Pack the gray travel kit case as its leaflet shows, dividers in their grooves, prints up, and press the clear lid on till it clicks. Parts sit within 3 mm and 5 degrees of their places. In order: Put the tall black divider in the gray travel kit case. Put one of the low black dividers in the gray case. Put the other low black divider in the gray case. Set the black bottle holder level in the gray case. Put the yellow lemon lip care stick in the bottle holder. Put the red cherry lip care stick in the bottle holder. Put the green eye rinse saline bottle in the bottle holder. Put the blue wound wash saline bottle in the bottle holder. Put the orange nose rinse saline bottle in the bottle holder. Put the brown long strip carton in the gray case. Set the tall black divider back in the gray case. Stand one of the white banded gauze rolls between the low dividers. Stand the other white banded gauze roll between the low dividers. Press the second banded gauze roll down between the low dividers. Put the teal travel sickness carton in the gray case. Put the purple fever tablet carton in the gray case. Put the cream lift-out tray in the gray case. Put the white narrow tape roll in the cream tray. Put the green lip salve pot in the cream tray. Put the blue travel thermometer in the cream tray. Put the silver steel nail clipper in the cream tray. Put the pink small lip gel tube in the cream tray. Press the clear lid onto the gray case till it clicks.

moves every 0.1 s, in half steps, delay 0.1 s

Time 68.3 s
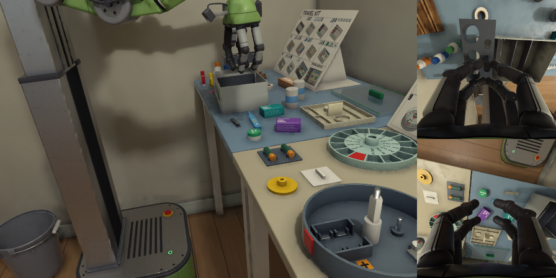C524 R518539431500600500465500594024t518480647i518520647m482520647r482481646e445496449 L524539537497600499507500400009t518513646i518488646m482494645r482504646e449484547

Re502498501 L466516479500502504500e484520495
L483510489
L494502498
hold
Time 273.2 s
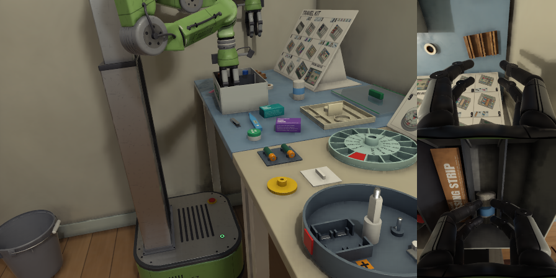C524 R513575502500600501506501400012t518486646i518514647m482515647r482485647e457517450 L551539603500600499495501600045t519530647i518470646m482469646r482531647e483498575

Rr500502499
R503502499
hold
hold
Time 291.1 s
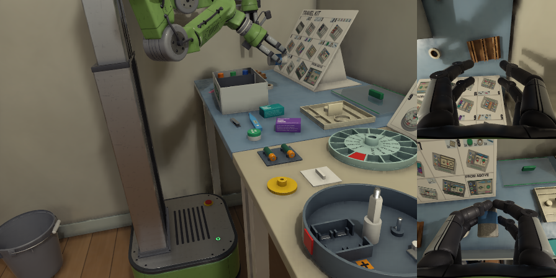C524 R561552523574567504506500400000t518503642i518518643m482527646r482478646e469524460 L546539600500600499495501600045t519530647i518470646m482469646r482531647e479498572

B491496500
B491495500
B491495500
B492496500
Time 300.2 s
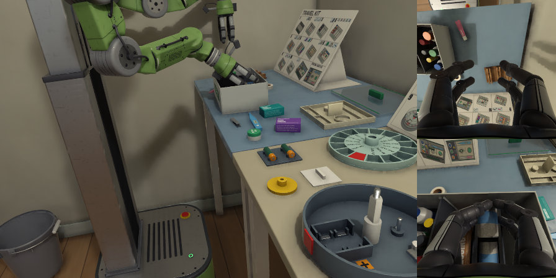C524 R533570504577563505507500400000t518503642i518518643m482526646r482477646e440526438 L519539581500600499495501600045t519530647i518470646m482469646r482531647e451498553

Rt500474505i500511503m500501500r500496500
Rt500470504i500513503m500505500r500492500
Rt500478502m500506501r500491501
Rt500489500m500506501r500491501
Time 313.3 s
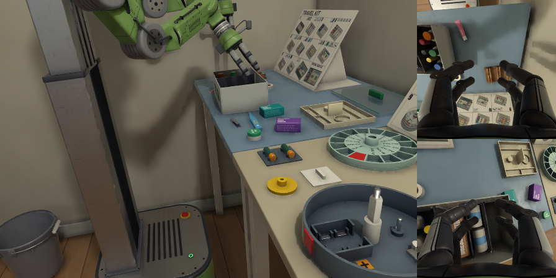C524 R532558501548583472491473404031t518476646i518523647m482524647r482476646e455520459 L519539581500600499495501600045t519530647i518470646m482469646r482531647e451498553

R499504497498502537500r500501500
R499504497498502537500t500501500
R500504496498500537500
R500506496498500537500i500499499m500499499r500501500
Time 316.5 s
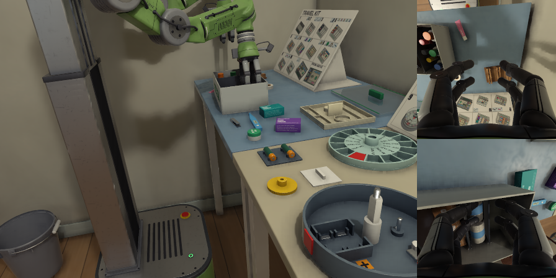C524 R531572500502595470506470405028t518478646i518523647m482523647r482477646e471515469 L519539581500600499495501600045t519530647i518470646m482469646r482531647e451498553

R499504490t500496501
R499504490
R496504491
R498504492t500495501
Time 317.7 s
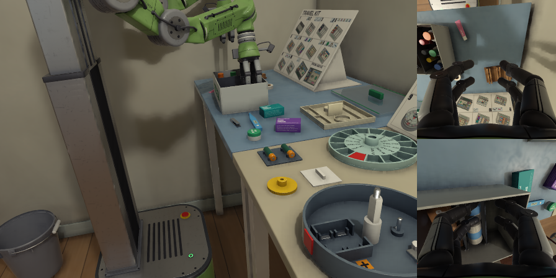C524 R532572498502595470506470405029t518477646i518523647m482523647r482477646e471515468 L519539581500600499495501600045t519530647i518470646m482469646r482531647e451498553

R497502498t501495502
R497500498
hold
R498498496
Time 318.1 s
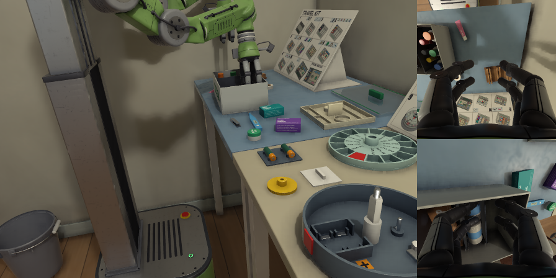C524 R531572498502595470506470405030t519476647i518523647m482523647r482477646e470515467 L519539581500600499495501600045t519530647i518470646m482469646r482531647e451498553

R498494496t500496501
R499490497
R498480499t500500499
R498470499t500504499
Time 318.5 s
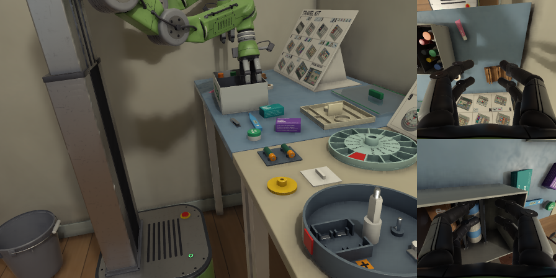C524 R531571497502595470506469405034t519473648i518523647m482523647r482477646e470515467 L519539581500600499495501600045t519530647i518470646m482469646r482531647e451498553

R496456500
R492448502502500501500
R485452505513500501500
R479464508525500502500
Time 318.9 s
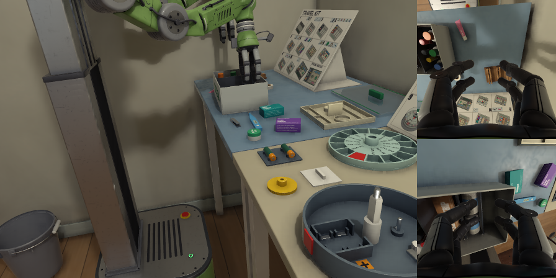C524 R531562498502595470506470405030t519476647i518523647m482523647r482477646e470511467 L519539581500600499495501600045t519530647i518470646m482469646r482531647e451498553

R475472510531500503500
R472476511531500503500
R475480510527502503500
R481486507521502501500
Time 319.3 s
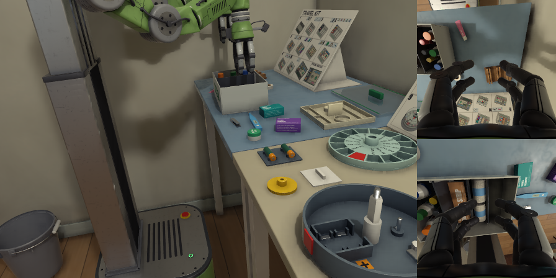C524 R526555501501600491507491401030t519476647i518523647m482523647r482477646e465512462 L519539581500600499495501600045t519530647i518470646m482469646r482531647e451498553

R491494504
hold
hold
hold
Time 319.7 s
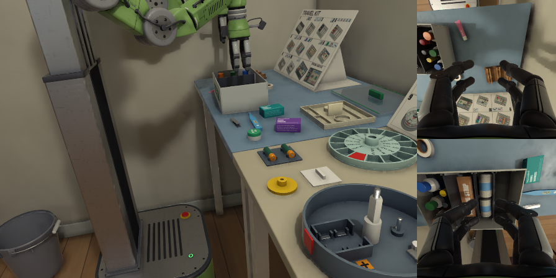C524 R523554502500600500506500400030t519476647i518523647m482523647r482477646e463513459 L519539581500600499495501600045t519530647i518470646m482469646r482531647e451498553

hold
hold
hold
R511510493487500499500
R526522488475500498500
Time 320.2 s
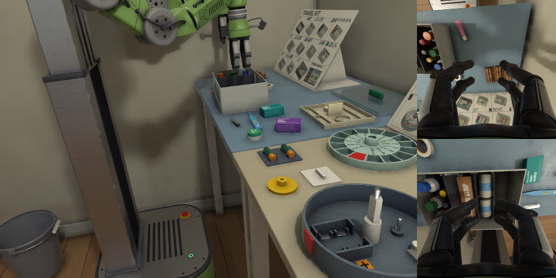C524 R524554502500600499506499400030t519476647i518523647m482523647r482477646e463513460 L519539581500600499495501600045t519530647i518470646m482469646r482531647e451498553

R532526487468498498500
R532528487468498498500
R524530489473500497500
R515532491481500497500
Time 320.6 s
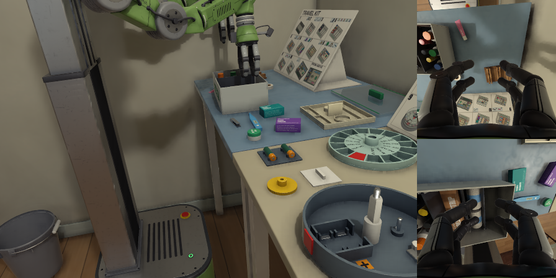C524 R531560499501597476506476403030t519476647i518523647m482523647r482477646e470511466 L519539581500600499495501600045t519530647i518470646m482469646r482531647e451498553

R506534494
R500536496
R498534499
R498530499
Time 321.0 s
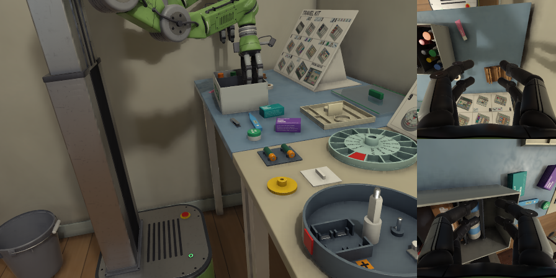C524 R533568498501595469506469405030t519476647i518523647m482523647r482477646e472512468 L519539581500600499495501600045t519530647i518470646m482469646r482531647e451498553

R498520499
R498514499
R498506499
hold
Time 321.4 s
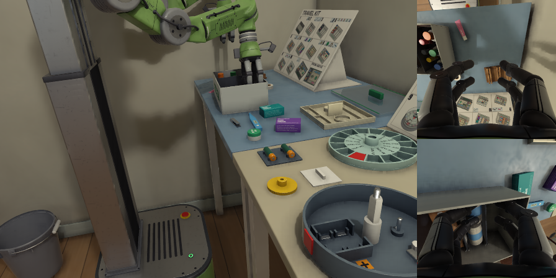C524 R533572498502595470506470405028t519478646i518523647m482523647r482477646e472515468 L519539581500600499495501600045t519530647i518470646m482469646r482531647e451498553

R495502497
hold
R495502497
Rt499498501
R495502497t499497501
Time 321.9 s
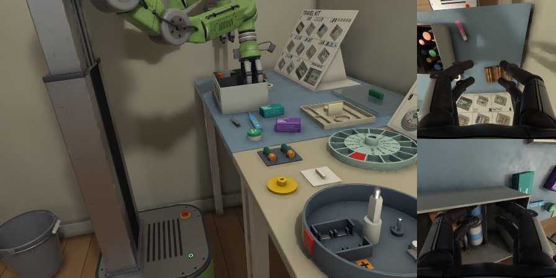C524 R532572498502595470506470405028t519478646i518523647m482523647r482477646e471515468 L519539581500600499495501600045t519530647i518470646m482469646r482531647e451498553

R494502498
hold
R495502497
R495502497t500496501
R495502497
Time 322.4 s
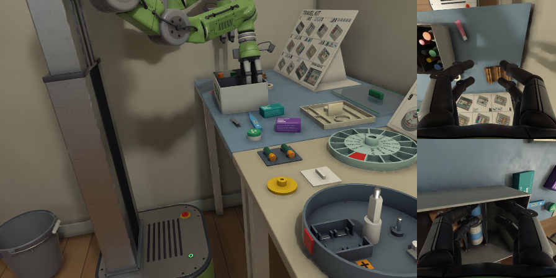C524 R532572498502595470506470405029t518478646i518523647m482523647r482477646e471515468 L519539581500600499495501600045t519530647i518470646m482469646r482531647e451498553

R494502498
hold
R494502498
hold
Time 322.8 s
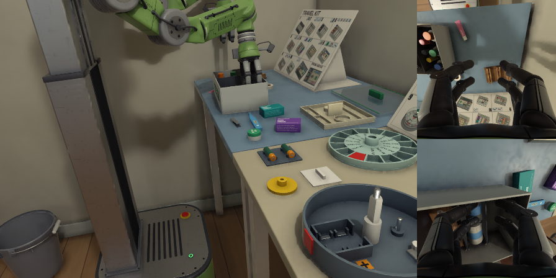C524 R532572498502595470506470405029t518478646i518523647m482523647r482477646e471515468 L519539581500600499495501600045t519530647i518470646m482469646r482531647e451498553

R495502497
R495502497t500496501
R494502498
hold
R494502498
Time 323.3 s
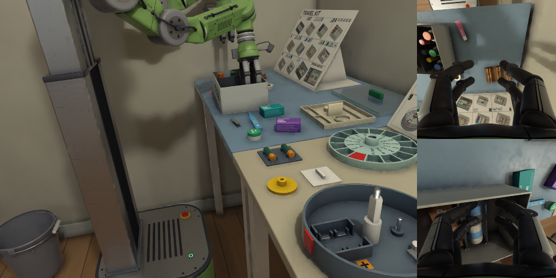C524 R531572498502595470506470405030t518477647i518523647m482523647r482477646e470515467 L519539581500600499495501600045t519530647i518470646m482469646r482531647e451498553

hold
R494502498
hold
hold
R495504497
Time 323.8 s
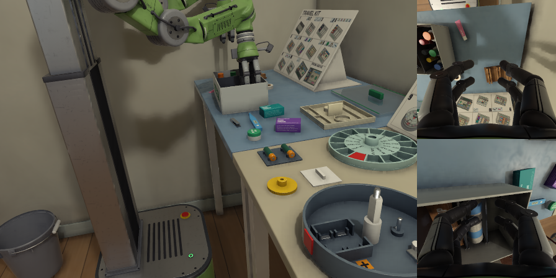C524 R531572498502595470506470405030t518477647i518523647m482523647r482477646e470515467 L519539581500600499495501600045t519530647i518470646m482469646r482531647e451498553

hold
R492502497
hold
hold
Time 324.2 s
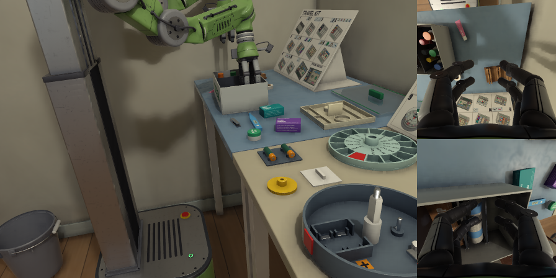C524 R531572498502595470506470405030t519477646i518523647m482523647r482477646e470515467 L519539581500600499495501600045t519530647i518470646m482469646r482531647e451498553

hold
hold
R494500498
R494498498
R497496498
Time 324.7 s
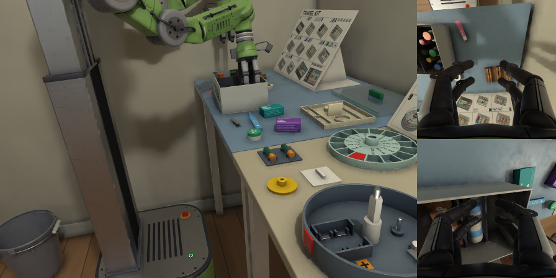C524 R530572498502595470506470405031t518476647i518523647m482523647r482477646e470515467 L519539581500600499495501600045t519530647i518470646m482469646r482531647e451498553

R498488496
R499476497t500501500
R498460499t500503500
R496448500t500503499
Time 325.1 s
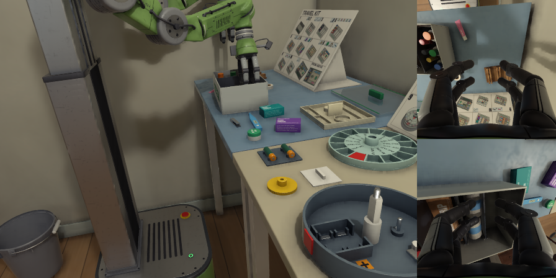C524 R530568498502595470506470405032t518474647i518523647m482523647r482477646e469514467 L519539581500600499495501600045t519530647i518470646m482469646r482531647e451498553

R491448504509500501500
R484454506521500501500
R479464508529500502500
R476470508534500503500
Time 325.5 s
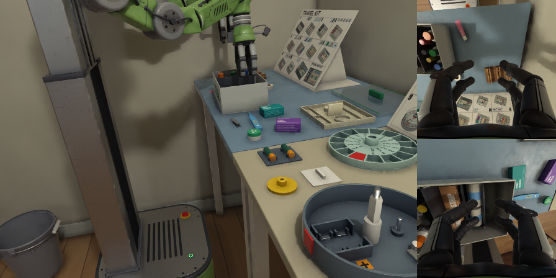C524 R528558499502598480506480402030t518477646i518523647m482523647r482477646e468511465 L519539581500600499495501600045t519530647i518470646m482469646r482531647e451498553

R479476508531500503500
R485484505522500502500
R492492502511500502500
hold
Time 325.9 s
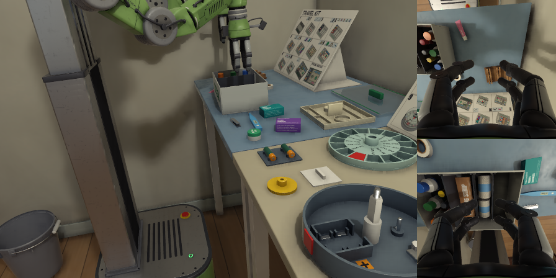C524 R524554502501600500507500400030t518477646i518523647m482523647r482477646e463513460 L519539581500600499495501600045t519530647i518470646m482469646r482531647e451498553

hold
hold
R498500499
hold
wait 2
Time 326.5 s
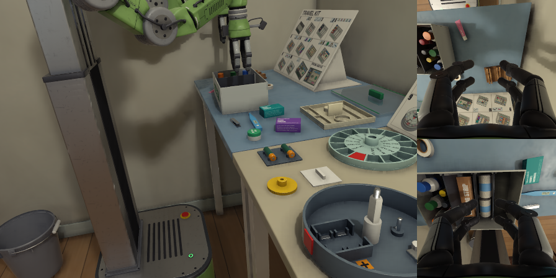C524 R524554502500600500507500400030t518477646i518523647m482523647r482477646e463513459 L519539581500600499495501600045t519530647i518470646m482469646r482531647e451498553

R509510494487500499500
R522522488475500498500
R527528484468502498500
R526528486466502497500
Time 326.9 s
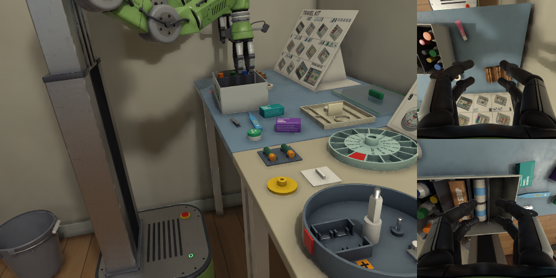C524 R527557500500599488506488401030t518477646i518523647m482523647r482477646e466512462 L519539581500600499495501600045t519530647i518470646m482469646r482531647e451498553

R520530487473500497500
R511532490482498498500
R504536493492500497500
R500538496
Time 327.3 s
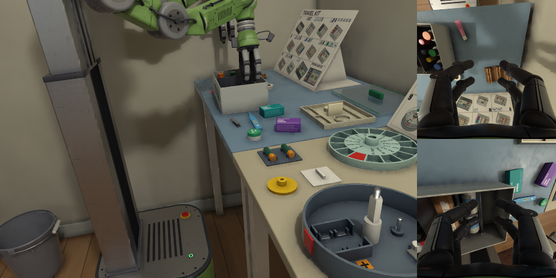C524 R531564497501595470506470405030t518477646i518523647m482523647r482477646e470511467 L519539581500600499495501600045t519530647i518470646m482469646r482531647e451498553

R498534499
R498528499
R498520499
R498514499500500500500
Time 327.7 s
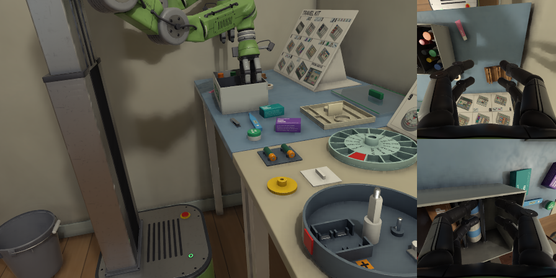C524 R531571497501595470505470405030t518477646i518523647m482523647r482477646e470514467 L519539581500600499495501600045t519530647i518470646m482469646r482531647e451498553

R498506499
hold
Rt500498501
R497500501
